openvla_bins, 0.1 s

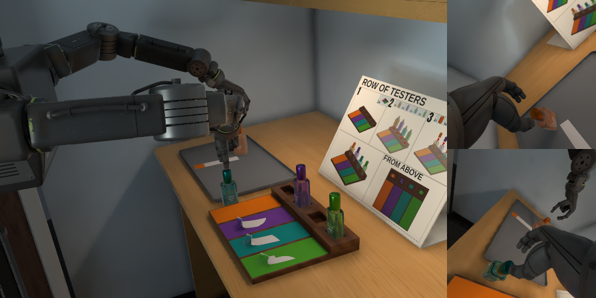R 4 32 1168, 14 91 38, -15 -37 92, 33, tips 13 16 105, 20 62 105, 5 62 105, -8 34 53, -18 33 48. L 42 -119 1433, 11 91 39, -95 21 -22, 39, tips 13 -14 104, 20 -65 105, 5 -66 106, -8 -33 56, -18 -33 50. Base. Camera 604, -12 -91 -39

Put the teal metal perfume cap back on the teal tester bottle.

129 133 131 128 128 128 106 128 128 128 128 128 128 128 128 128 128 128 128 128 128 128 128 128 128 128 128 128 124 128 128 128 128 128 128 128 128 128 128 128 128 128 128 128 128 128 128
